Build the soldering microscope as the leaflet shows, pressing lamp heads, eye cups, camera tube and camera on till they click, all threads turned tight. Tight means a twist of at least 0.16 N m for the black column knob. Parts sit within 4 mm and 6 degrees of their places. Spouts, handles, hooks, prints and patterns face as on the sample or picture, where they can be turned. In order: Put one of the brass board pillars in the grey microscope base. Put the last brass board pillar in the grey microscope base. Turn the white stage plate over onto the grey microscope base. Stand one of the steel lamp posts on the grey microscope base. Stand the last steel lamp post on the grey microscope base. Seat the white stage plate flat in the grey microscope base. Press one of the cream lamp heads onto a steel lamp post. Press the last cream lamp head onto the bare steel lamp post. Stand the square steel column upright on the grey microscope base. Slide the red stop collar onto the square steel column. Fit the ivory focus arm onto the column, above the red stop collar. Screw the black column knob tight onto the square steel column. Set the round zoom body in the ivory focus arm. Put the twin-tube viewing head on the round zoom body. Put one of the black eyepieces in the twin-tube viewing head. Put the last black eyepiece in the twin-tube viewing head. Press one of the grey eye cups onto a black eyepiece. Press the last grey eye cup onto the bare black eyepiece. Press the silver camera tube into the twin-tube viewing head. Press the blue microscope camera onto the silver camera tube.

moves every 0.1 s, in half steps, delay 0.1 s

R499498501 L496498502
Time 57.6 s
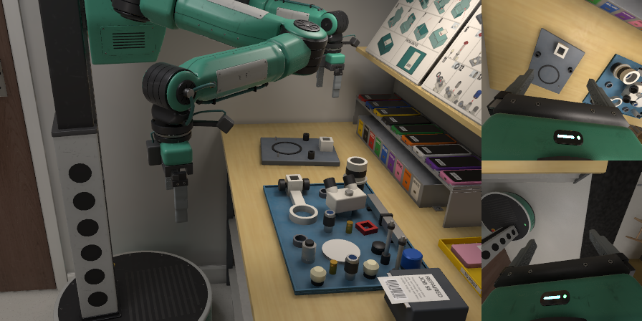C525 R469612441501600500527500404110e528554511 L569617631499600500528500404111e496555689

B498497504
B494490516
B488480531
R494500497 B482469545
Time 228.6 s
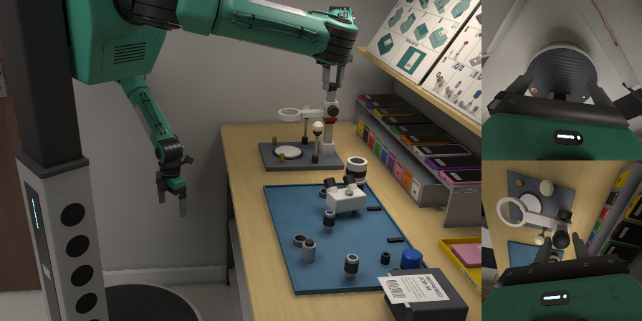C525 R572612627502600502580497560042e550555535 L441714603499600500568501427111e395608665

R497498500499380499500
R497498500499382499500e502486507
R496498499499382499500
R497496497499382499500
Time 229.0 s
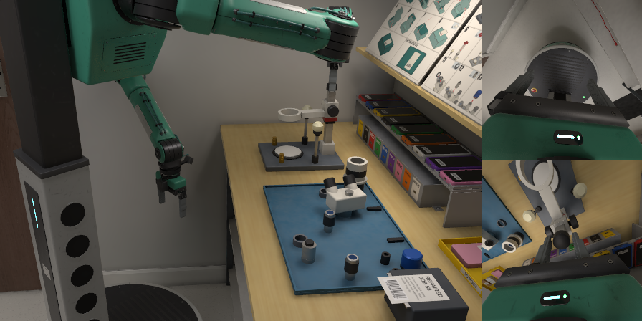C525 R572612628502600502503498600042e551553535 L441714603499600500568501427111e395608665

R499498499497380500500
R497498500497382500500
R497498500500400500487e502490507
R497498500500444500500
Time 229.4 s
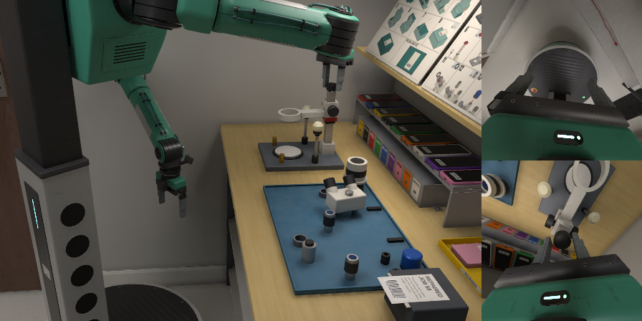C525 R572612627501600501424501565042e551551536 L441714603499600500568501427111e395608665

hold
hold
hold
R497496497500500500496
hold
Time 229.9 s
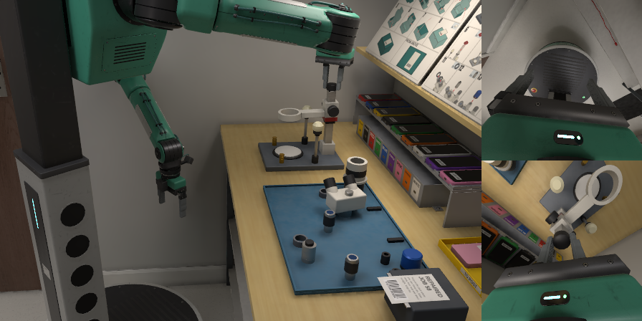C525 R572612628501600501411501545033e551550536 L441714603499600500568501427111e395608665

hold
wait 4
R497496497
hold
hold
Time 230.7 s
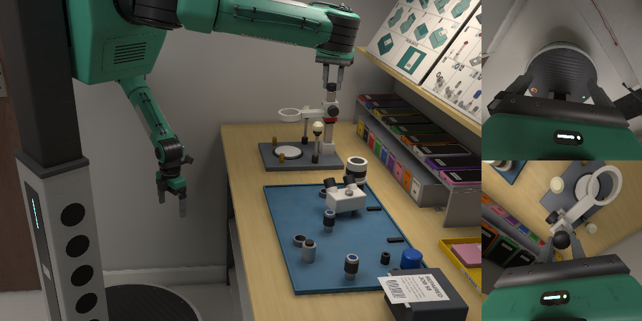C525 R572612627501600501411500545033e551550535 L441714603499600500568501427111e395608665

R497496500500542500500
R497494500500586500500
R497494500501608499500
R497494500501616499500e497506506
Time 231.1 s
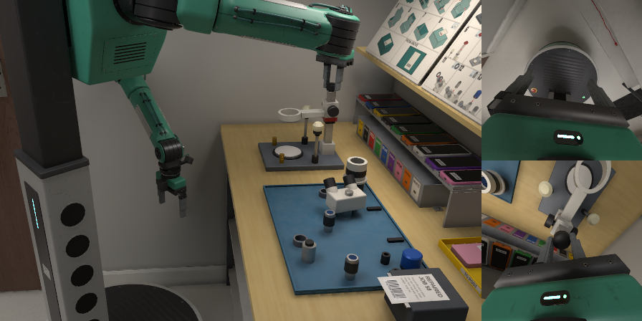C525 R572612627501600501436500577033e551551535 L441714603499600500568501427111e395608665

R496494499500618500500
R497494497501620501500
R497494497500618500500e496508507
R496494499500618500500
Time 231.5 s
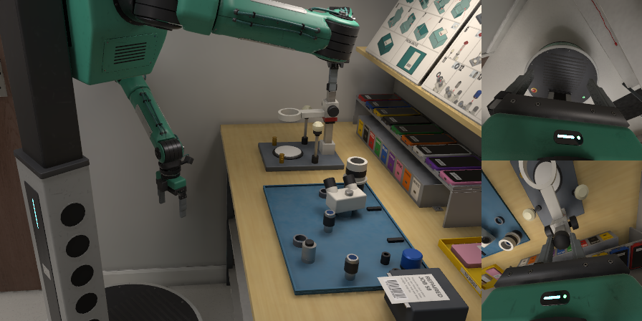C525 R572612627502600502520497598033e551553535 L441714603499600500568501427111e395608665

R496496499500620500500
R497496500501620501500e496508510
R497496500501620501500
R496496499501618501500
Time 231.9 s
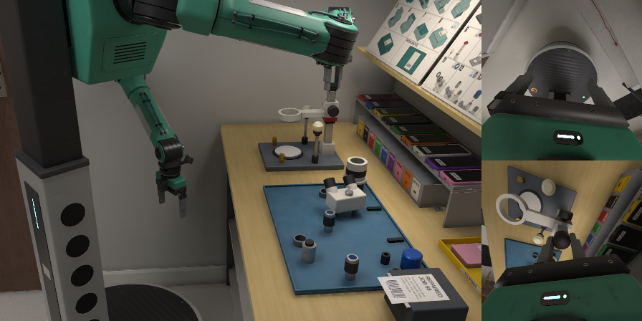C525 R572612627503600502589497545033e550555535 L441714603499600500568501427111e395608665

R496494499501618501500
R496494499501620501500
R496494499501618501500e496508510
R496494499501618501500
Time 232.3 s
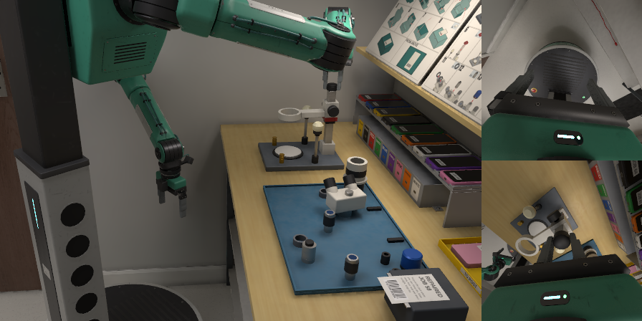C525 R572612627503600501591498459033e549559535 L441714603499600500568501427111e395608665

R496496499501620501500
R497496500501620501500
R499496499501618501500e493512507
R497496497503618500500
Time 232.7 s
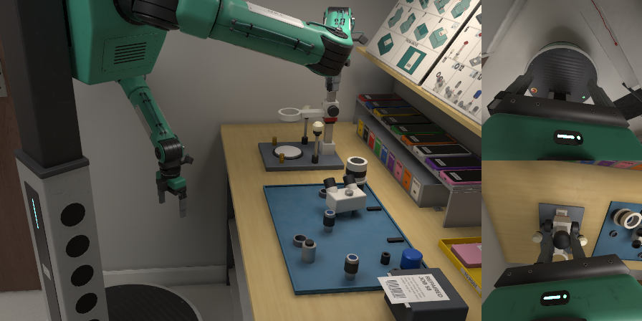C525 R572612627502600500526500403033e548562536 L441714603499600500568501427111e395608665

R496496499503620500500
R496496499501618501500
R497496500501618501500e492514512
R499496499500620500500
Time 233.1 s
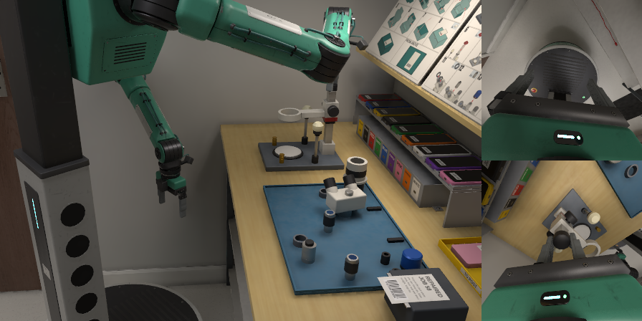C525 R572612627501600501441502419033e546566537 L441714603499600500568501427111e395608665

R497496497500620500500
R496496499501612501500
R496496499500570500500e495508509
R496496499500524500500
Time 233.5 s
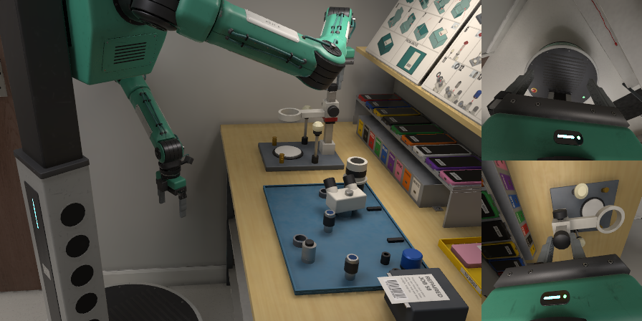C525 R572612627501600501401502489033e544570538 L441714603499600500568501427111e395608665

hold
hold
R497496500500500500510
hold
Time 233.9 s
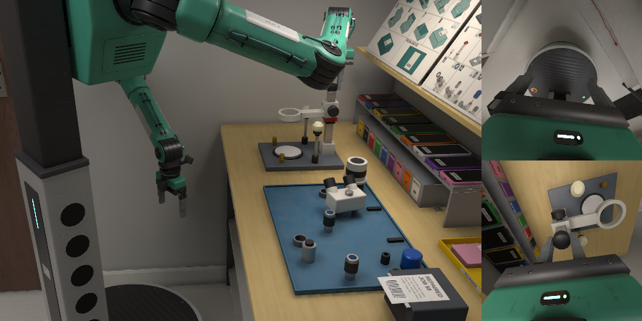C525 R572612627502600501400502493035e544570538 L441714603499600500568501427111e395608666

hold
hold
R497498497500492500500
R497498497500456500500
R499496499499416499500
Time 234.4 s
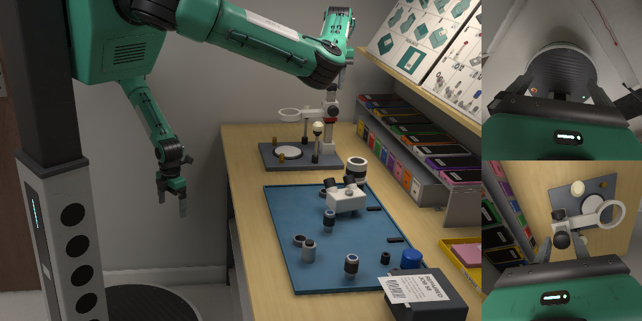C525 R572612627501600501400502491043e544570538 L441714603499600500568501427111e395608666

R497496500497392500500
R497498500497384500500e509476503
R497498500500384500500
R499496499500382500500
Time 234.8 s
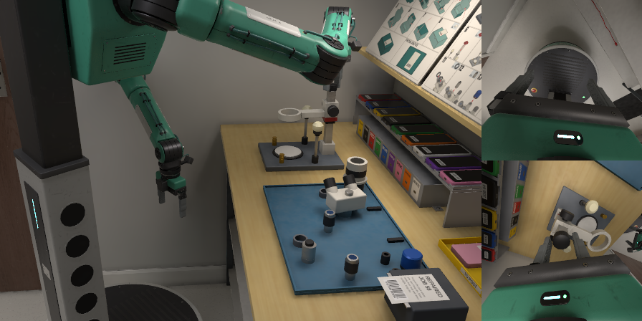C525 R572612627502600500432501427043e546566537 L441714603499600500568501427111e395608666

R497496497499382499500e507478501
R499496499499380499500
R497498500497380500500
R497498500497382500500
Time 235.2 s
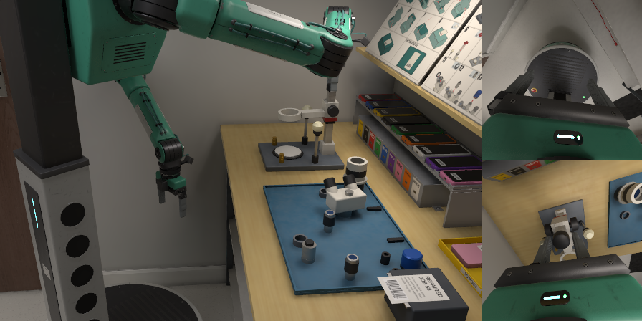C525 R572611627502600501515501401043e548562536 L441714603499600500568501427111e395608665

R497498500499382499500e506482503
R497498500499382499500
R499496499499382499500
R497498497499380501500
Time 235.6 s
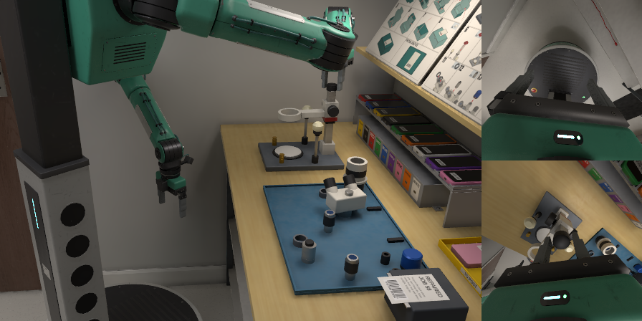C525 R572612628503600501586498449043e549558536 L441714603499600500568501427111e395608665

R497498497497380500500e503484503
R497498500499382499500
R496496502499382499500
R497498500499382499500
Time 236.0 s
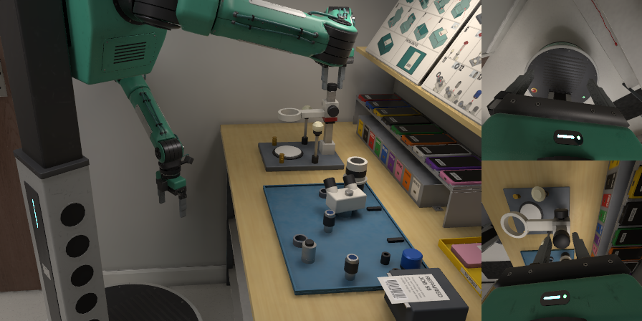C525 R572612627502600501593497535043e550555535 L441714603499600500568501427111e395607665

R497496500499380499500e503486506
R497496500499380499500
R497496500499380499500
R496498499497382500500
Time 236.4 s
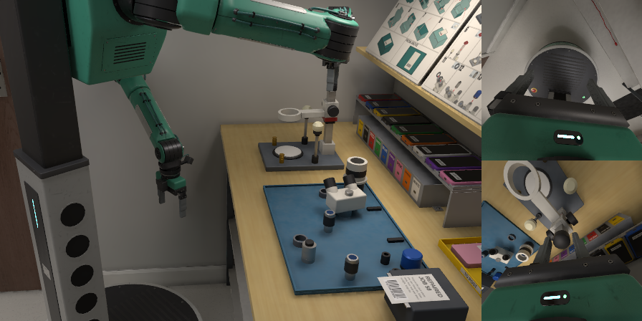C525 R572611628502600502531498595043e550553535 L441714603499600500568501427111e395608665

R499498499497382500500e500490506
R499498499500382500500
R499496499500382500500
R496498499499388499487e500492506
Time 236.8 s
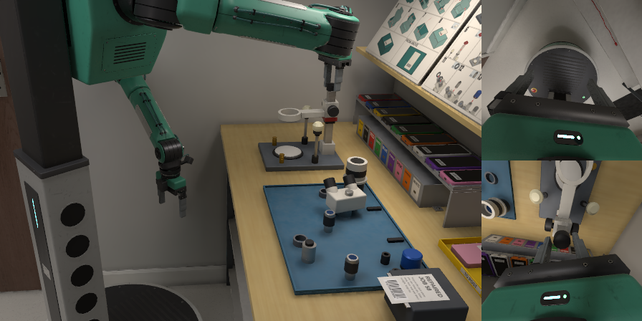C525 R572612627501600501445500584043e551551535 L441714603499600500568501427111e395608665

R497498500499432499500
R497498500500476500500
R497496500500496500500
hold
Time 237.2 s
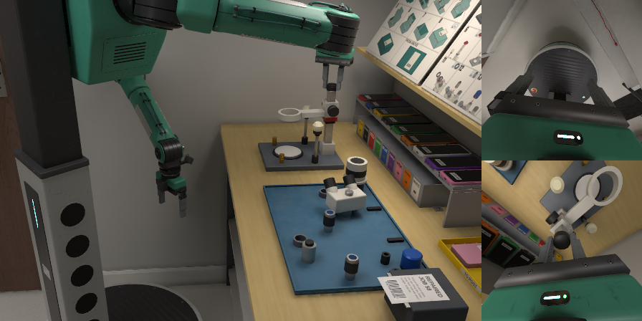C525 R572612627501600501410501544033e551550535 L441714603499600500568501427111e395608665

R497496500500500500495
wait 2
R499498499500544500500
R499498499503590500500
R499498499503610500500e499506504
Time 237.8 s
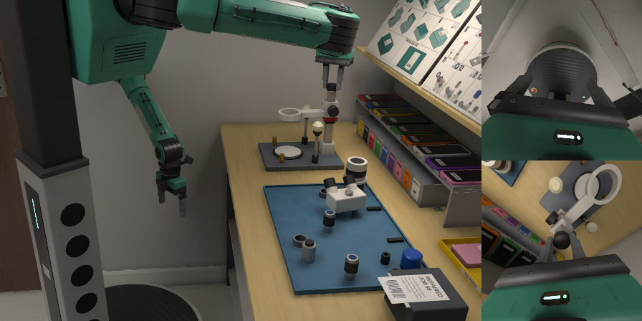C525 R572612627501600501417501555033e551550536 L441714603499600500568501427111e395608665

R497498500501614501500
R497498500500618500500
R496498499500618500500
R497498497501618501500e497508503
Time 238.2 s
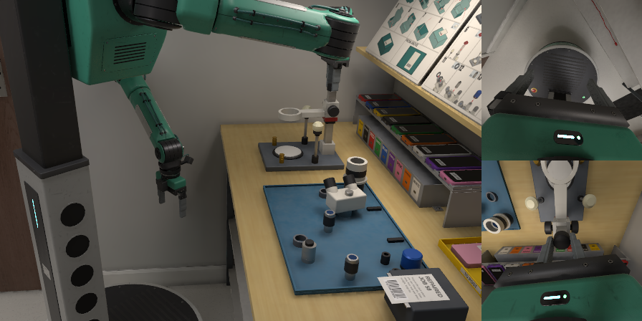C525 R572612628502600502487499599033e551552535 L441714603499600500568501427111e395608665

R497498497501620501500
R497498497500620500500
R496498499500620500500
R496498499501618501500e496508510
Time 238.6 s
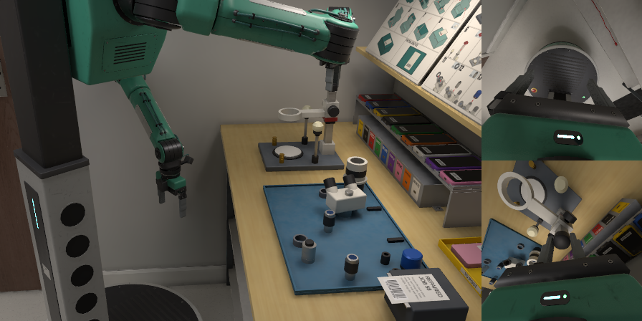C525 R572612627503600502569497572033e550555535 L441714603499600500568501427111e395608666

R496498499501618501500
R497498497501620501500
R496498499501614501500
R496498499501586501500
